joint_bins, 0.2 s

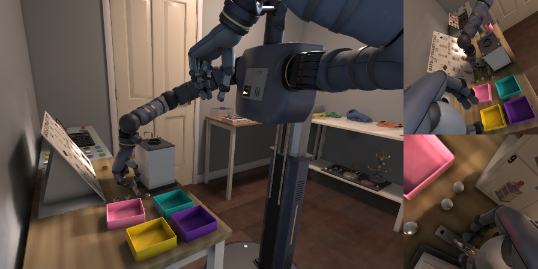R joints 61 27 -79 77 59 -75 43, 549 -124 36, -47 -5 -88, 88 11 -47, 18, tips 15 30 124, 24 63 125, 6 64 125, -10 40 67, -21 39 60. L joints 95 74 -70 115 118 -78 -24, 420 249 397, 0 0 -100, -34 94 0, 26, tips 15 -26 124, 24 -67 125, 6 -67 125, -10 -40 66, -21 -39 60. Torso joints 756. Base. Camera 649 680 437, -41 -87 -26, -91 42 3

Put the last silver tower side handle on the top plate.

128 128 128 128 128 128 128 29 128 132 128 128 124 128 128 125 128 128 128 128 128 128 128 128 128 128 128 128 128 128 69 128 128 128 128 128 128 128 128 128 128 128 128 128 128 128 128 128 128 128
